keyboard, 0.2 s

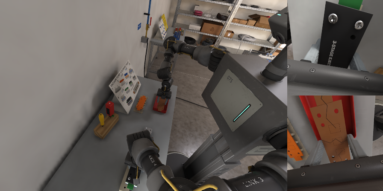R 240 766 748, 0 100 0, 96 0 -28, 55. L 42 726 220, 0 100 0, -96 0 28, 56. Base. Camera 862, 8 68 72, 99 -11 0

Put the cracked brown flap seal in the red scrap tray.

R> d12 f14 w40 x4 L> x10
